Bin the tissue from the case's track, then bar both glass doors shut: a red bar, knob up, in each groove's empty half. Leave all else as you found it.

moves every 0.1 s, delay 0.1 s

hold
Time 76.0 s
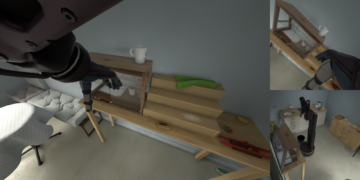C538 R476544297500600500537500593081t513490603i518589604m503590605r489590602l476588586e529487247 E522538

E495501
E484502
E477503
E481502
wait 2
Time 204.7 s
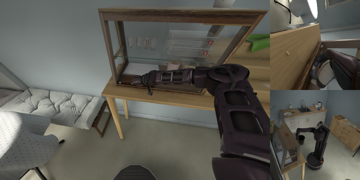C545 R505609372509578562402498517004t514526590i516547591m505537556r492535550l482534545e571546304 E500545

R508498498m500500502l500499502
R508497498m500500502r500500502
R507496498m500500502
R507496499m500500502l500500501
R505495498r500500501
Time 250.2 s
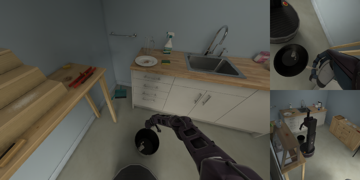C545 R536707334541590518409542500000t514528591i518540591m505537558r492534551l482534547e555605291 E500545

R500502499500500499500
hold
hold
hold
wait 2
R500499501
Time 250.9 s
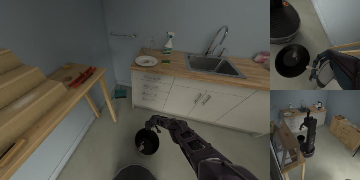C545 R536709333542589517409542500000t514528591i518540591m505537558r492534551l482534547e551608288 E500545

hold
hold
hold
R499498499r499500500
R499496499t501499499i499503499m500500501r499500501l500499501
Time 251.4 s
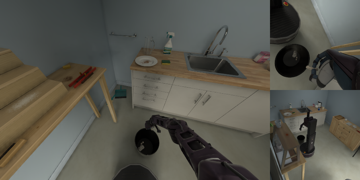C545 R536709333542589517409542500000t514528591i518540591m505537558r492534551l482534547e550609288 E500545

R500492500t500493501i498514501m500500504r500500503l500499502
R499487500501500500500t500490501i498519500m500500505l500499503
R493474501504499502500i497517500
R487462500507498504500t499496499r500500502e532460520
R483454497508498505500i498503500e536461513
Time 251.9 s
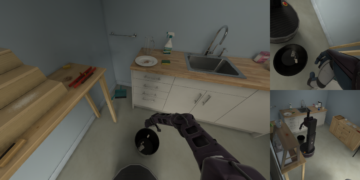C545 R535701334540589521409541501017t514519592i515559591m505537562r492534554l482533549e558602292 E500545

R480450497508498506500e538473501
R479448500509499506500
R480446501510498506500
R480448501510498505500
R480448502510498505500
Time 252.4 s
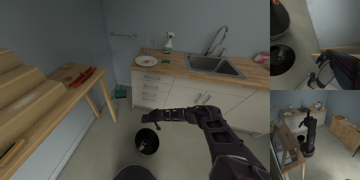C545 R525676335531588537405532503018t513518590i514561592m505537563r492534555l482533550e575587294 E500545

R480449502510498505500
R481449502510498505500
R481448501510498505500
R481448501510498506500
R480449501510498506500
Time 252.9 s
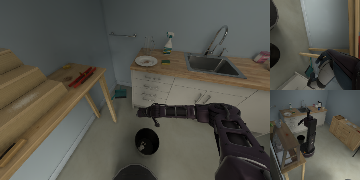C545 R515650336521582553403522504018t513518590i514561592m505537563r492534555l482533550e584581291 E500545

R480450501510498505500e505486502
R480449501510498505500e502485504
R480450501510498505500e501484505
R481450501510498505500
R480450501510498505500
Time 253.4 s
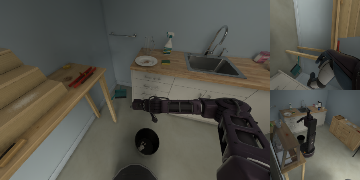C545 R505624337512573567401512504018t513518590i514561592m505537563r492534555l482533550e586574293 E500545

R480450501510498505500
R480450500510498505500
R480450501510498505500
R481451501510497505500
R486466500507498504500
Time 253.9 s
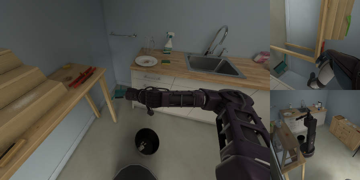C545 R495598338503561579400503502018t513518590i514561592m505537563r492534555l482533550e583566296 E500545

hold
hold
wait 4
R498500499
hold
hold
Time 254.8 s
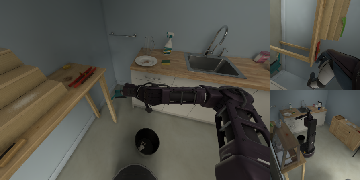C545 R493592339500558582400500501018t513518590i514561592m505537563r492534555l482533550e582564298 E500545

hold
B499501502
B494503511
B487507526
B479511541
B472514553
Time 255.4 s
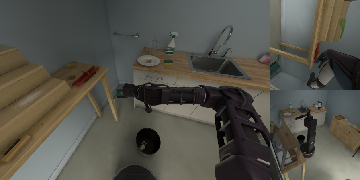C545 R492592338500558582400500500018t513518590i514561592m505537563r492534555l482533550e581564297 E500545

B467516562
B464518568
B462519572
B463518570
B466516565
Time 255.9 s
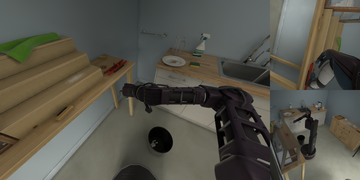C545 R493592338500558582400500501018t513518590i514561592m505537563r492534555l482533550e582564297 E500545

B470515558
B476512548
B483509534
B490505519
B496503509
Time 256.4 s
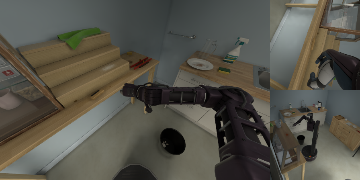C545 R493592339501557582400500501018t513518590i514561592m505537563r492534555l482533550e582564298 E500545

B496506513
B491513526
B486520542
B481527555
B478530563
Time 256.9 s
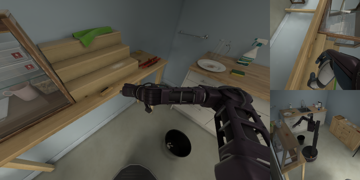C545 R492592338500558582400500500018t513518590i514561592m505537563r492534555l482533550e580564297 E500545

B476533568
B476533571
B476532569
B478529563
B481526554
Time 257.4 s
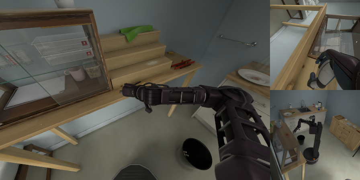C545 R493592338500558582400500501018t513518590i514561592m505537563r492534555l482533550e582564297 E500545

B486520543
B491514529
B496507514
B499505508
B499510517
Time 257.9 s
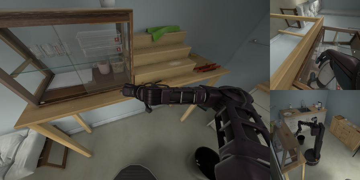C545 R493592339501558582400500501018t513518590i514561592m505537563r492534555l482533550e583564298 E500545

B498519533
B497527547
B496533557
B495538566
B494540570
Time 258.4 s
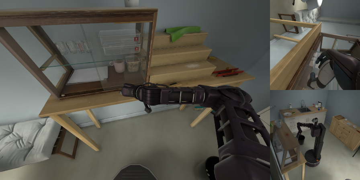C545 R492592338500558582400500500018t513518590i514561592m505537563r492534555l482533550e581564298 E500545

B494540570
B494539568
B495537564
B496531553
B497524542
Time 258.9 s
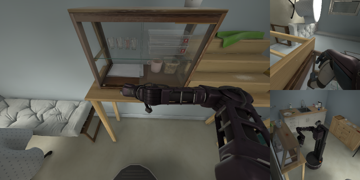C545 R493592338501558582400500501018t513518590i514561592m505537563r492534555l482533550e582564297 E500545

B498516528
B499507513
hold
hold
hold
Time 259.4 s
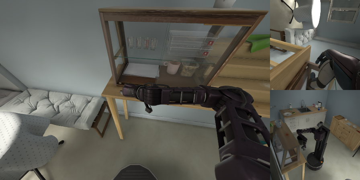C545 R493592339501558582400500501018t513518590i514561592m505537563r492534555l482533550e582564298 E500545

hold
hold
hold
hold
R494503514497502500500t500496500i500503500
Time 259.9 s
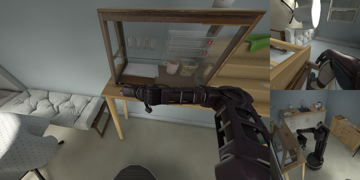C545 R493592339500558582400500501018t513518590i514561592m505537563r492534555l482533550e582564298 E500545

R487507528493504499500t499488504i499514506
R483509537491506499500t500485511i499517513
R483509537491506499500t500485512
R485509536491506499500i500507505
R485508536491506499500i500503501
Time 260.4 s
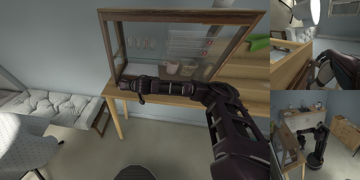C545 R488595351507566575400501508041t513504600i512578603m505537563r492534555l482533550e573562303 E500545

R485508536491506499500t500497501
R484509535492505499500
R486511529495503499500
R489511523
R494507512500501500500
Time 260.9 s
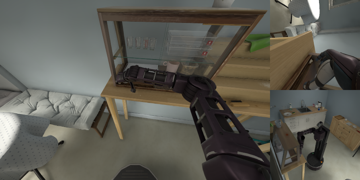C545 R481601369514576563401505516049t513498604i512581604m505537563r492534555l482533550e557561308 E500545

hold
R500500499500500500500
hold
hold
hold
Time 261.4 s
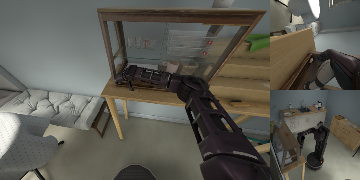C545 R480603372514577563401505516049t513497604i512581604m505537563r492534555l482533550e553562309 E500545

R499504500
R499508500
R500509500
R503506499
R507503498e507498499
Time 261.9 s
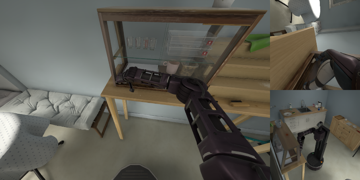C545 R480606373514577563401505516049t513497604i512581604m505537563r492534555l482533550e553563309 E500545

R511501497
R514500497
R515500496i501498501
R514499496
R512496496
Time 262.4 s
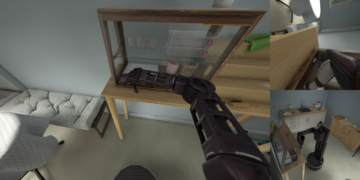C545 R487606372514576563401505516049t513497604i512582604m505537563r492534555l482533550e559563308 E500545

R505489497
R499484497i501498500
R497487497i500500499
hold
hold
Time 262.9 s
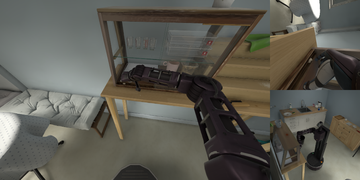C545 R489601371514576563401505516048t513497604i513580604m505537563r492534555l482533550e562560307 E500545

Ri500501500
hold
R495501501500500501500t500505497i499493493
R489504504500500503500t500511490i500487487
R485506506500500505500t500512487
R485507507500500505500t500510490i501491494
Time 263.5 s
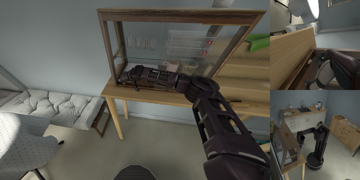C545 R486602372512577563401502516035t513506598i513570595m505537563r492534555l482533550e561561307 E500545

R488506505500500504500t500509495i501491499
R493503502i500495500
R497500500500500501500i501495500
hold
Rt500501500
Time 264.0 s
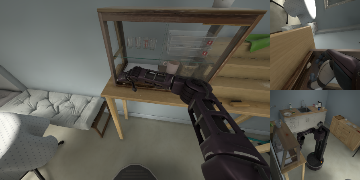C545 R482604374508578562401498516020t513516591i514560592m505537563r492534555l482533550e557564308 E500545

Rt501501500
R499501498t501502500
R500507499t500501499i500499499
R501514499t500502500i499500500
R500514499
R499510499i500501500
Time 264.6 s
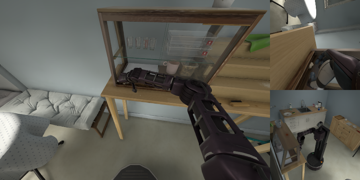C545 R483607374508578562401497516016t514519590i514558591m505537563r492534555l482533550e557566308 E500545

hold
hold
hold
R498500500t501505500i500495500
R497500500
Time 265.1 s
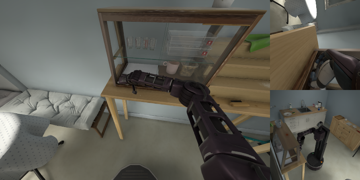C545 R483610374508578562401497516016t513520590i514559591m505537563r492534555l482533550e557567308 E500545

R496500500
R496500500t501502500i500495500
R496500500
Rt501501500i500496500
R498500499t501502500
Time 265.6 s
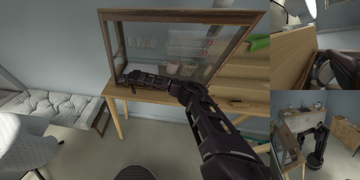C545 R481610375508578562401497516007t514525590i515552591m505537563r492534555l482533550e555567308 E500545

Rt501503500i500498500
Rt500503500
Rt501500500
Rt501502499i501497499m500500498r500500498l500500499
Ri501496499m500500497l501500498
Rr500500497
Rm500500497l501500498
Ri500497499m500500497r500500498
Rt501502499r500500498
Rl500501499
Rt501503499m500500499r500501499
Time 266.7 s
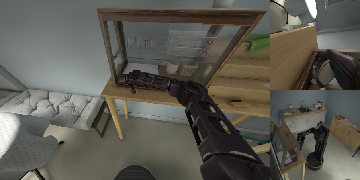C545 R481610374508578562401497516003t514527590i515548591m505537557r492534551l483533547e555567308 E500545

R502500498l500501499
R505499498
R507498497
R508497497i501497499
R507496497
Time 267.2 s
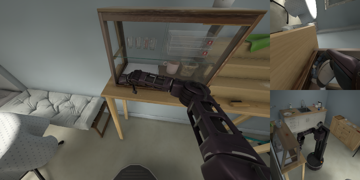C545 R483609374508578562401497516002t514528590i515548591m505537557r492535551l482534546e557567307 E500545

R506496498i500498500
R506496499
R505495498t500501500m500500501l500500501
R503493495r499500501
R500491491499499500500m500500502
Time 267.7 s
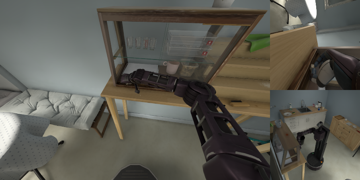C545 R487607373508578562401497516000t515529590i516547591m505537557r492535551l482534546e561566307 E500545

R497493485497497500500m500500502r500499502l500499501e505490500
R495497480494494499500t500500501i500503501m500500504r500499504l500499503e506489499
R496501479491491499500m500500504r500499503l500499503
R497502483489490499500m500500502
R498503487488490498500m500500502r500500501
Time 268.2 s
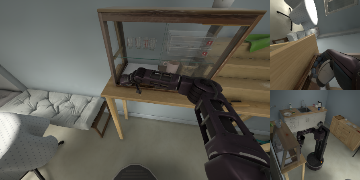C545 R486606365503583555400499507001t515529590i516549592m506536561r492534555l482533549e563562307 E500545

R497504490487489498500
R497504491487488499500
R497504490486488499500
R497505490487488499500
R497505491488489499500
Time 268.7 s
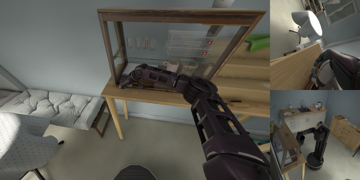C545 R485609360496594535401501487001t515529591i516549592m506536563r492534555l482533550e560563307 E500545

R497508492492493499500
R498510493
R499507495499499500500
hold
R499500499
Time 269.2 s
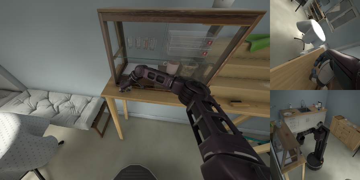C545 R484613357494597525402500478001t515529591i516549592m506536563r492534555l482533550e556566308 E500545

hold
hold
R499498499t499491501i498508500
R499495499500502500500
R499493501498511502500
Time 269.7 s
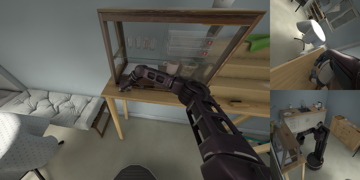C545 R484612357494597525402500478007t514525591i515553592m506536563r492534555l482533550e556566308 E500545

R499492502496520504500t500498499
R500492502494526506500e512490499
R500491502494527506500
R500491503494527506500
R500491503493527507500
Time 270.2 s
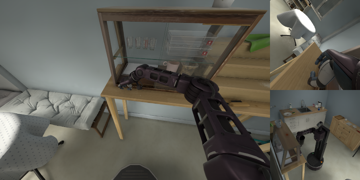C545 R484608358495598519402492516013t514521590i514557592m506536563r492534555l482533550e561562307 E500545

R500493503493527507500
R501494503494527506500
R502495504494527506500
R502495505494527506500
R503496505493527506500e500495500
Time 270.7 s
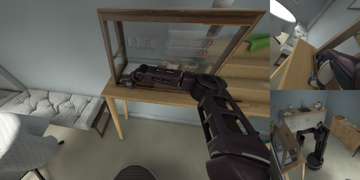C545 R485605360491599511421486560013t514521590i514557592m506536563r492534555l482533550e564558307 E500545

R504497505493527506500
R504498505494528506500
R504499506494528506500
R504499506494527506500
R504499506494527506500
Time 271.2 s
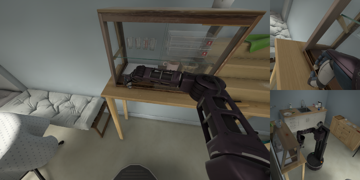C545 R488605363484599506460488591013t514521590i514557592m506536563r492534555l482533550e563558307 E500545

R505498505494527506500e493501502
R505498505493527506500e491497503
R505499505493527506500
R504499505494525505500
R502498503497516503500
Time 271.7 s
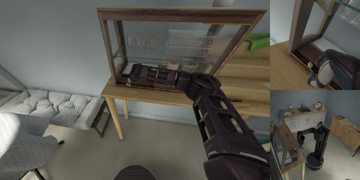C545 R491603367476597504507498600013t514521590i514557592m506536563r492534555l482533550e560558308 E500545

R500499500499507501500
hold
R499499499
hold
hold
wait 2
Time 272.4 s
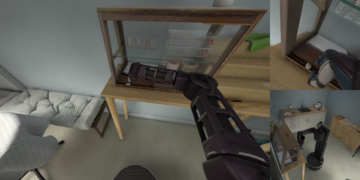C545 R491603367474597504517500599013t514521590i514557592m506536563r492534555l482533550e558558308 E500545

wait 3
R494503501
R489506504
R488508505
R490508504
R494509502
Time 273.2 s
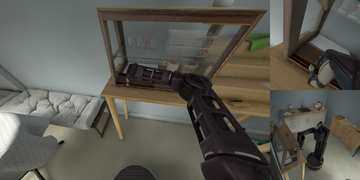C545 R488606369474597504517500599013t514521590i514557592m506536563r492534555l482533550e555559309 E500545

R498508500
R500505499
hold
Ri500501500
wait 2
Rt500505500i500496500
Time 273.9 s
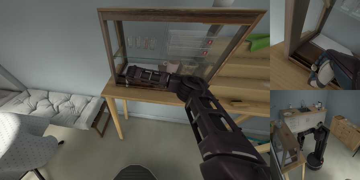C545 R487608370474597505517500599013t514521590i514557591m506536563r492534555l482533550e553561309 E500545

hold
Ri500496500
Ri500496501
R498500498t500501500i500496501
Rt500497500i500496501
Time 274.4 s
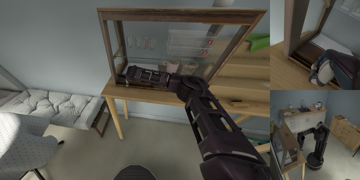C545 R487608370474597505517500599006t514526590i515553591m506536563r492534555l482533550e553561309 E500545

Rt500496500i501495500
R499500499i501495500
Ri501495500
Ri500495499
Ri500495499
